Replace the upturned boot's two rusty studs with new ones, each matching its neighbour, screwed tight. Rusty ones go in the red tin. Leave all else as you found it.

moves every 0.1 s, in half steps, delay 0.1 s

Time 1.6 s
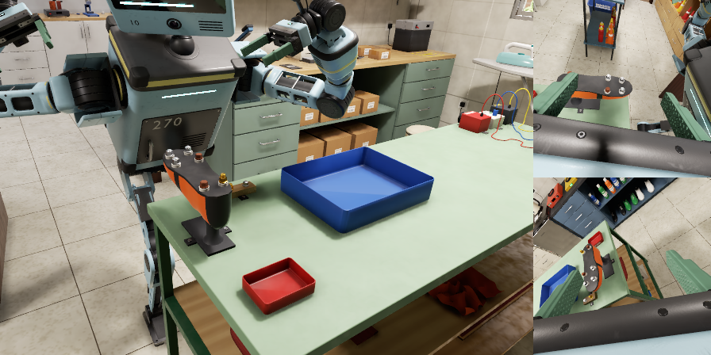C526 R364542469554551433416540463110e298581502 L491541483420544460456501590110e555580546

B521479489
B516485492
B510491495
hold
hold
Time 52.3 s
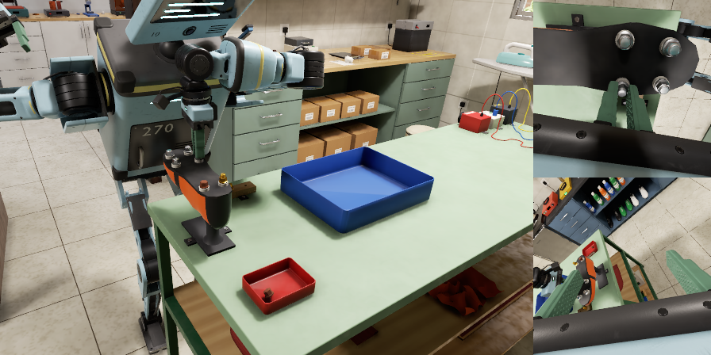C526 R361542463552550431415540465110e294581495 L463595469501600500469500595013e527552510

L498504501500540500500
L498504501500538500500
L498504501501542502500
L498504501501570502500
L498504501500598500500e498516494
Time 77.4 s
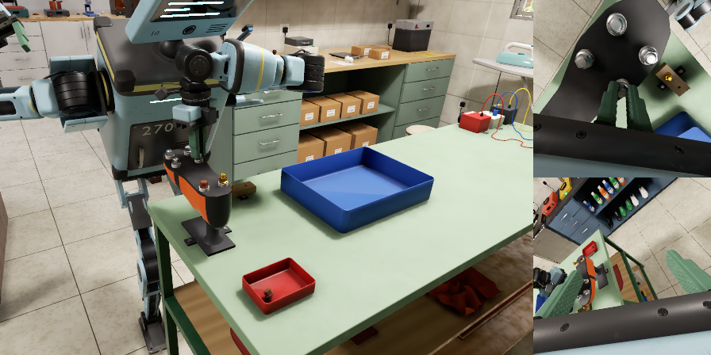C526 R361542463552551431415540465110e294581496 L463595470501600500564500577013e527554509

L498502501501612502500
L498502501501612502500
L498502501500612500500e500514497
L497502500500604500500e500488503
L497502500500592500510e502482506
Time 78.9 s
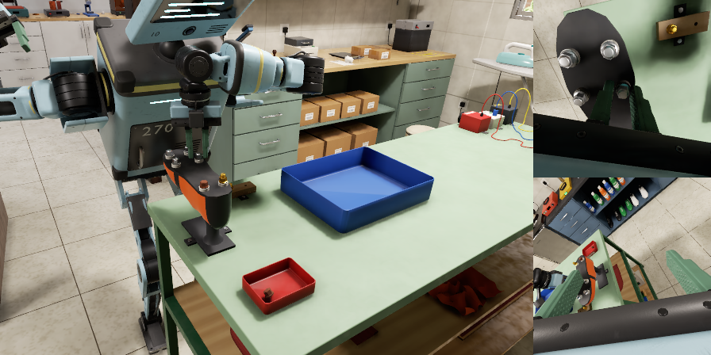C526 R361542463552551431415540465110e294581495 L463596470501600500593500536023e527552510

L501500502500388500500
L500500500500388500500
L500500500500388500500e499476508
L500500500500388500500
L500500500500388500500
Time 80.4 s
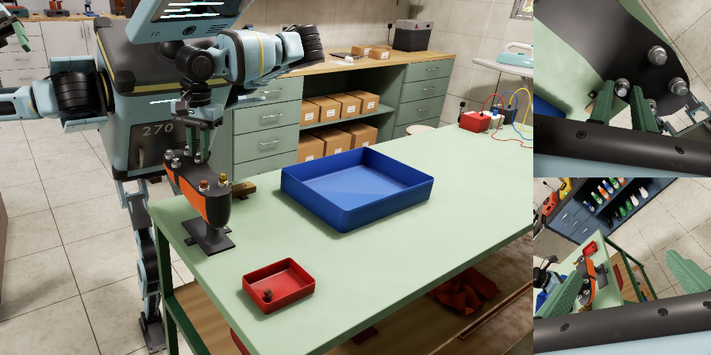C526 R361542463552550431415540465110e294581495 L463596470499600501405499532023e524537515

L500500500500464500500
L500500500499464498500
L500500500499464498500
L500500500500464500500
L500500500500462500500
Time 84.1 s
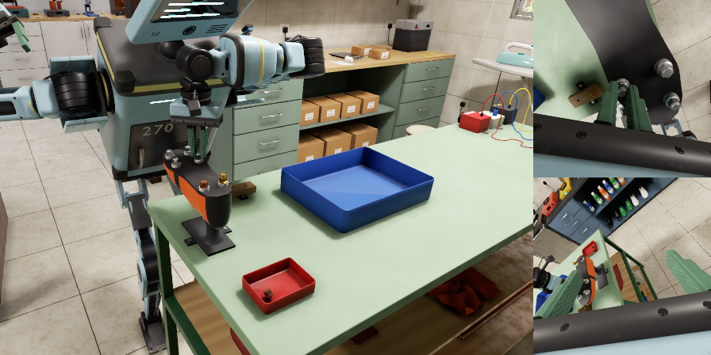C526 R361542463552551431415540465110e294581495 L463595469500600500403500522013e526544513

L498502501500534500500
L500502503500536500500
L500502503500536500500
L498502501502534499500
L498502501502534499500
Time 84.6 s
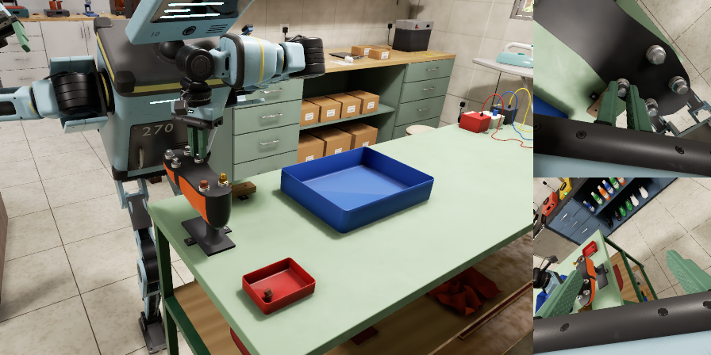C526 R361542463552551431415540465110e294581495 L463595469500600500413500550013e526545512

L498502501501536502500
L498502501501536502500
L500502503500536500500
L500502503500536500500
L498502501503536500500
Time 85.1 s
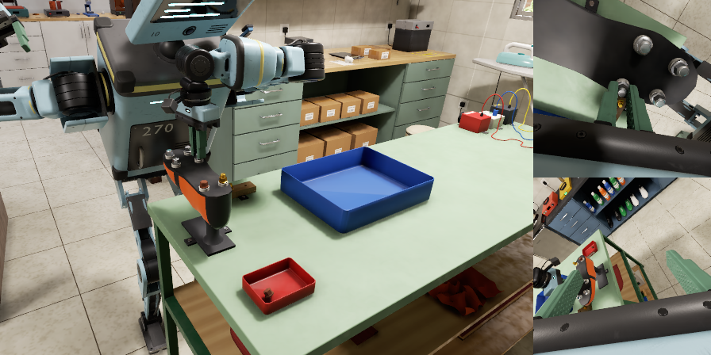C526 R361542463552551431415540465110e294581495 L463595469500600500435500576013e527547512

L498502501502538499500
L498502501500560500500
L498502501501588502500e502514496
L498502501501606502500
L498502501500612500500
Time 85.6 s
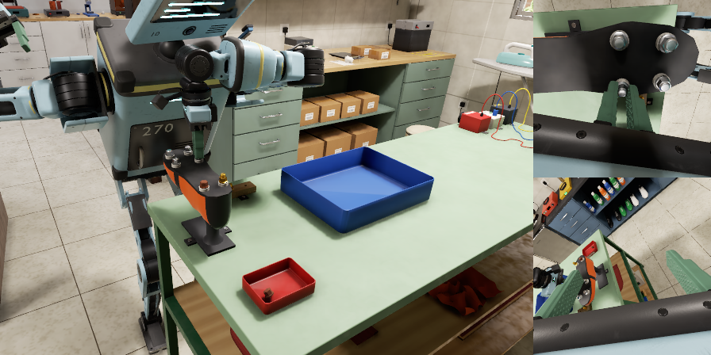C526 R361542463552551431415540465110e294581495 L463595469500600500500500600013e527551510

L498502501500598500500
L498502501501578502500
L498502501501550502500
L498502501500526500500
L498502501500514500500
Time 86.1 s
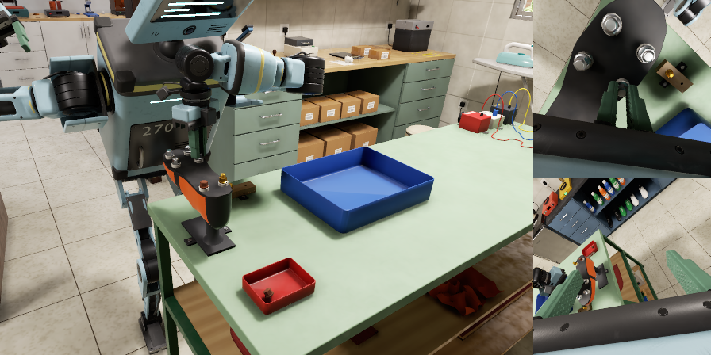C526 R361542463552551431415540465110e294581496 L463595470500600500557500582013e527554509

L498502501500510500500
L498502501500508500500
L498502501501510502500
L498502501503522500500
L498502501502538499500
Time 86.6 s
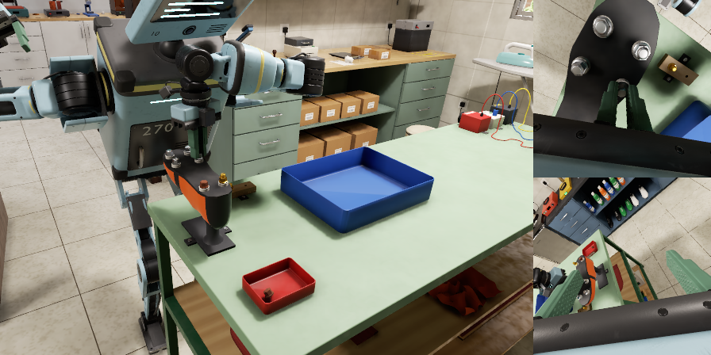C526 R361542463552551431415540465110e294581496 L463596470500600500568500573013e527555509

L498502501500538500500
L498500501500526500500
L498500501500520500500
L498500501500518500500
L498500501500516500500
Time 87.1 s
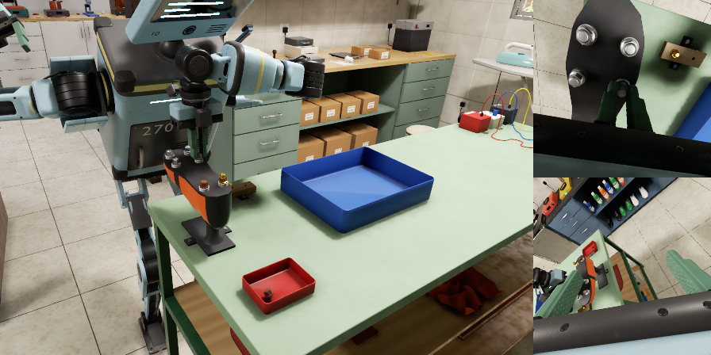C526 R361542463552551431415540465110e294581496 L463596470501600500584500554013e527557509

L498500501500516500500e501498502
L500500500500498500500
hold
hold
hold
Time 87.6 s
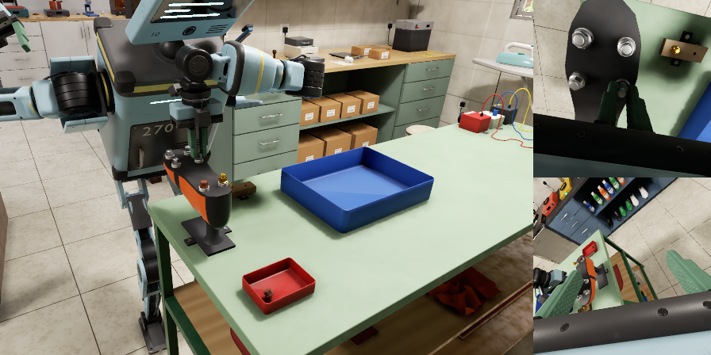C526 R361542463552550431415540465110e294581495 L463596470501600500585500552013e527556509

hold
L500500500500512500500e503494503
L500500500500526500500e502482506
L500500500500534500500
L500500500500532500500
L500500500500520500500
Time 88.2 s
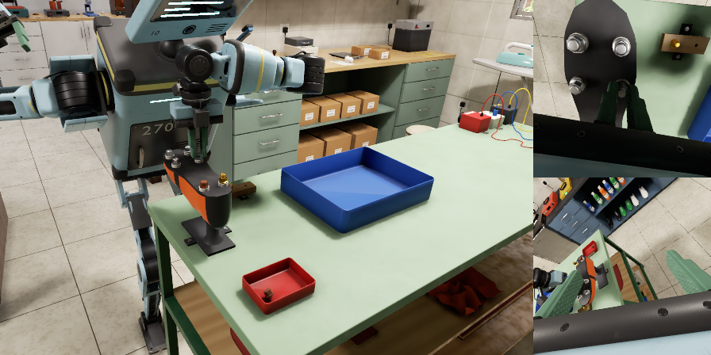C526 R361542463552551431415540465110e294581496 L463596470500600499594500535014e527554509

hold
hold
L500500500502502499510
L500500500502502499508
hold
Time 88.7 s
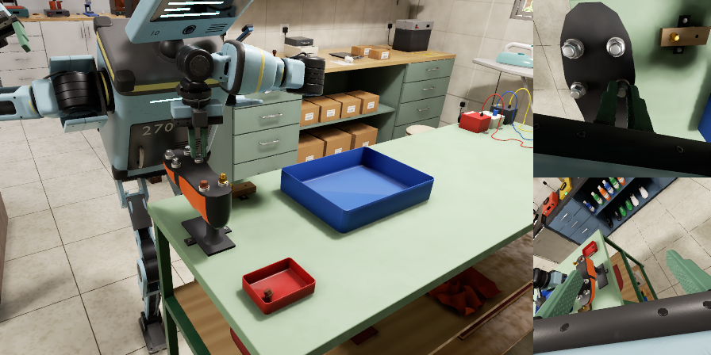C526 R361542463552550431415540465110e294581496 L463596470501600500595499532022e527554509

hold
hold
hold
L500486500
L500474494500500500508
L503468476498498501500
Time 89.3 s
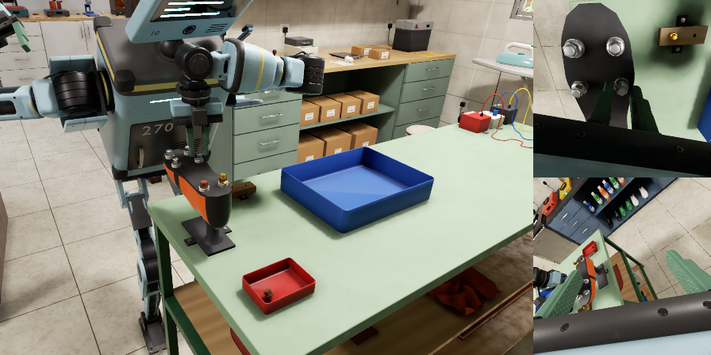C526 R361542463552550431415540465110e294581496 L463592469501600500595499531030e526553509

L511472454500494500500e480466498
L517474428500484500500e471460496
L522476408498476501500e459474485
L522480400498472501500
L522486400499472498500
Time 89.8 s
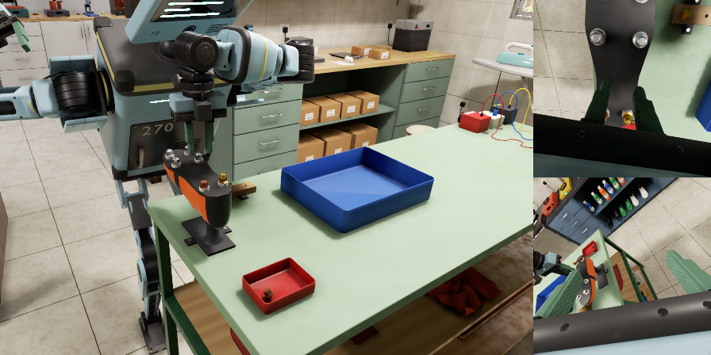C526 R361542463552551431415540465110e294581496 L468585447500600500588500548030e517547506

L520496412499478498500
L515504432497484500500
L510516460
L504522483
L500516494
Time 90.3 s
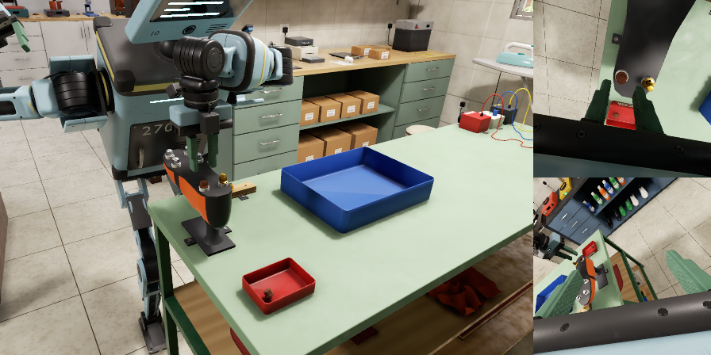C526 R361542463552551431415540465110e294581496 L471588434500600500582500557030e506549501

hold
L500502500
hold
hold
hold
L498516501
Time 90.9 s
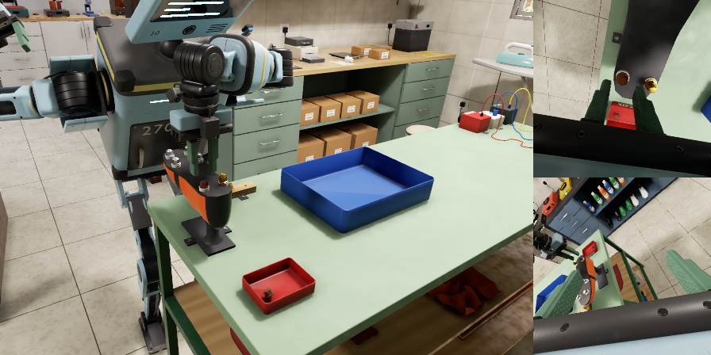C526 R361542463552550431415540465110e294581496 L471589434500600499583500556030e506549501

L498530501502502499500
L501534502
L498528501
L498518501
L500506500
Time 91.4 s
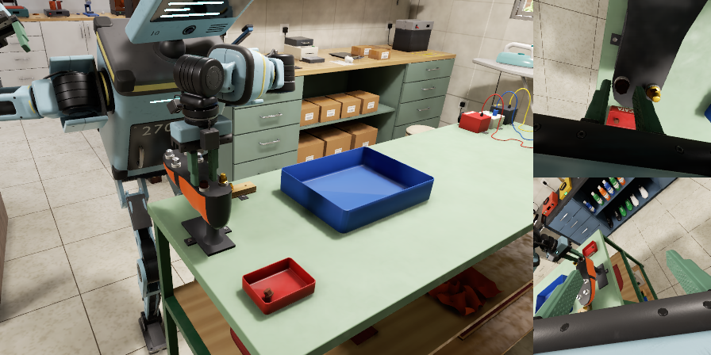C526 R361542463552550431415540465110e294581496 L471596434501600500583499556030e508553500

hold
L500498500500500500470
hold
hold
L500500500
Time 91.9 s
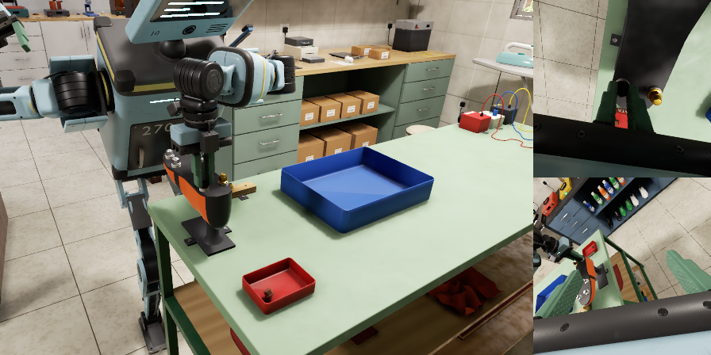C526 R361542463552550431415540465110e294581496 L471596434501600500583499556013e508553501

hold
hold
L500500500498472501500
L500500500498440501500
L500500500501414502500
L500500500501396502500
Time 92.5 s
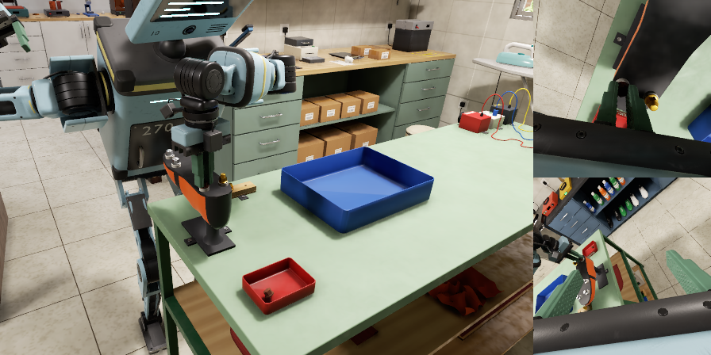C526 R361542463552550431415540465110e294581496 L471596434500600500556500583013e508552501

L500500500498388501500
L500500500498386501500
L500500500500388500500e495484504
L500500500500388500500
L500500500500390500500
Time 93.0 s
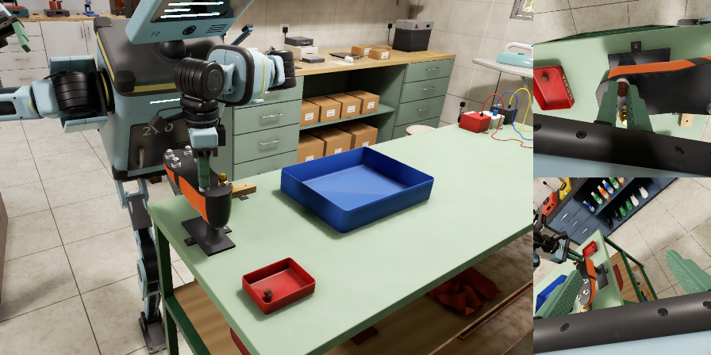C526 R361542463552550431415540465110e294581495 L471596434500600500456500590013e507549501

L500500500498390501500
L500500500498388501500
L500500500500388500500
L500500500500388500500
L500500500500390500500
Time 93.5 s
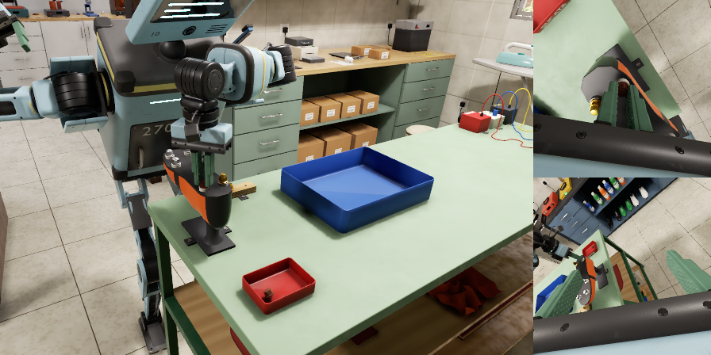C526 R361542463552550431415540465110e294581495 L471596434500600500400500507013e507547502

L502498499498388501500
L502498499500388500500
L502498499500388500500
L502498499499388498500
L502498499497388500500e495478507
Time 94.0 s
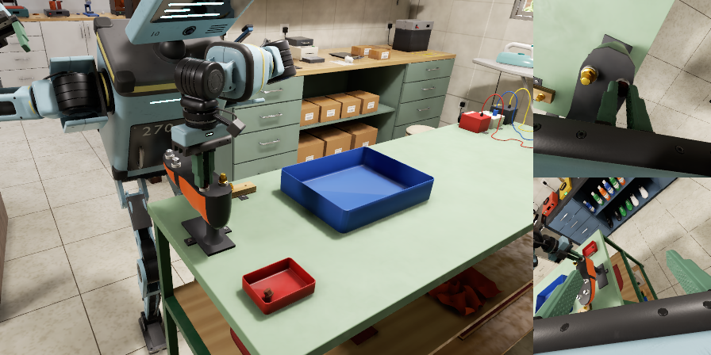C526 R361542463552550431415540465110e294581495 L471596434500600500453500412013e506545502

L502498499498388501500
L502498499500388500500
L502498499499390498500
L502498499497406500500
L502498499498426501510
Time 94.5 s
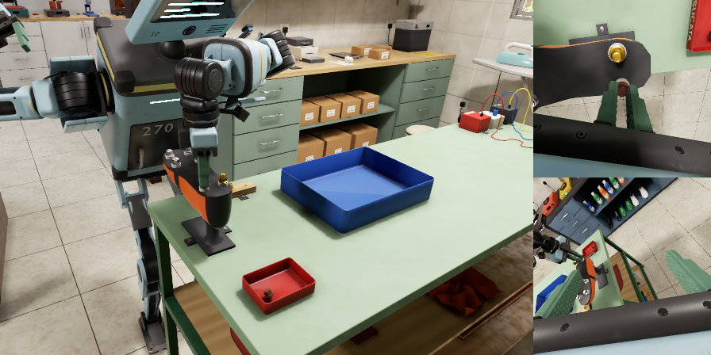C526 R361542463552550431415540465110e294581495 L471596435500600500545500411013e504540504

L502498499500458500500
hold
hold
L500500500500506500500
L500500500500534500500
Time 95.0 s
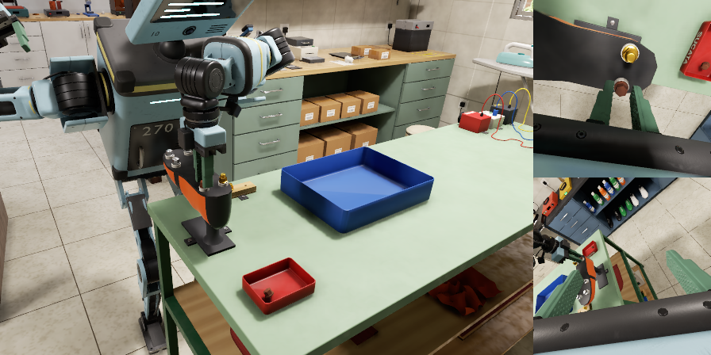C526 R361542463552550431415540465110e294581495 L471595434500600500554500416023e504540504

L500500500500568500500
L500502500500594500500
L500502500500606500500
L500500500502610499500
L500500500500612497500
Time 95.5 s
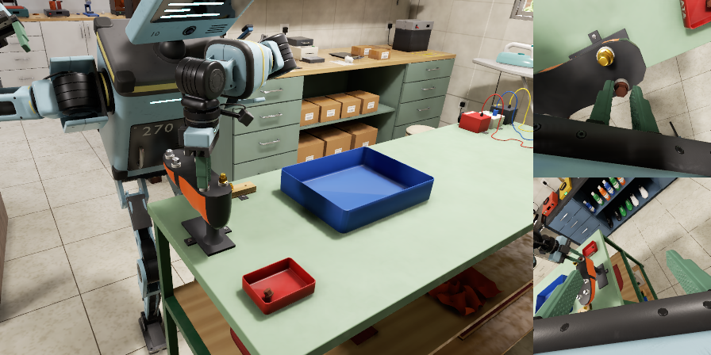C526 R361542463552550431415540465110e294581495 L471595434500600500464500407023e505543503

L498500501499612498500
L498500501500612500500
L500500500502612499500
L500500500502612499500
L500502500500612500500
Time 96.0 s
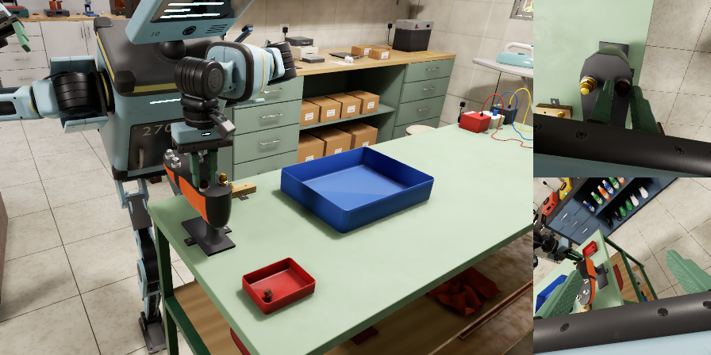C526 R361542463552550431415540465110e294581495 L471595434500600500401500485023e507547502

L500500500500610500500e503502500
L500500500502612499500
L500500500500612500500
L500502500500612500500
L500500500500612500500
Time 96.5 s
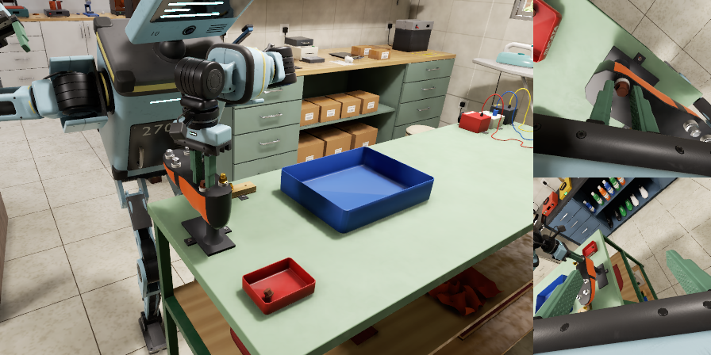C526 R361542463552551431415540465110e294581495 L471596434500600500438500578023e507549502

L500500500502612499500
L500500500502612499500
L500500500500612500500
L500500500500612500500
L500500500500610500500
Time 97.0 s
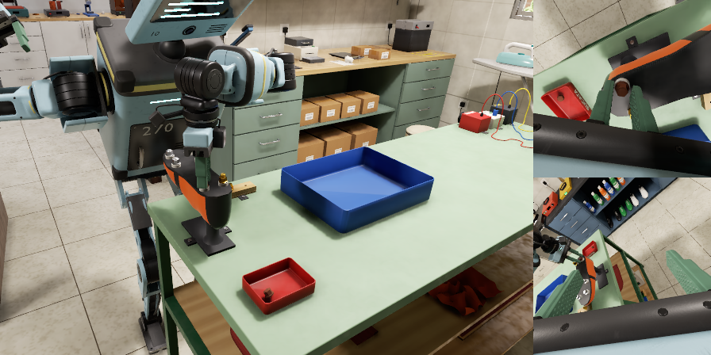C526 R361542463552550431415540465110e294581495 L471595434500600500537500593023e508552501

L497500500500612500500
L500500500502612499500
L500500500502612499500
L500500500500600500500
L500500500500582500500
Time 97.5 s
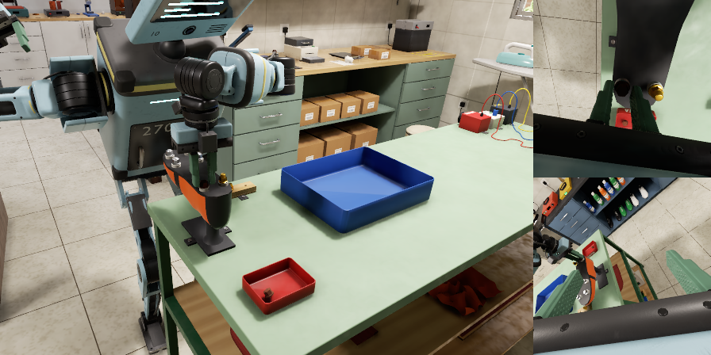C526 R361542463552550431415540465110e294581495 L471596434500600500596500528023e508554500

L500500500500548500500
L500500500500518500500
hold
L500500500500500500477
hold
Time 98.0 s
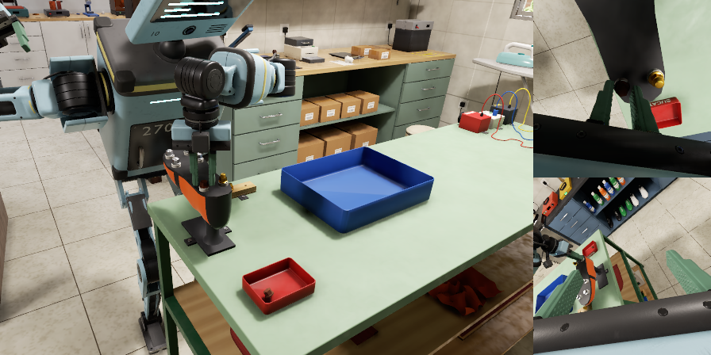C526 R361542463552550431415540465110e294581495 L471595434500600500600500506022e508554500

hold
hold
hold
hold
L500500500500464500500
L500500500500428500500e500492503
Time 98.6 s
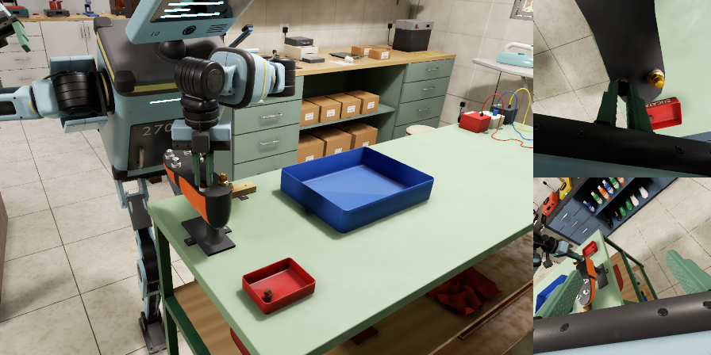C526 R361542463552550431415540465110e294581495 L471595434500600500597500524013e508554500

L500500500500406500500
L500500500500396500500
L500500500500390500500
L500500500498388501500
L500500500498388501500
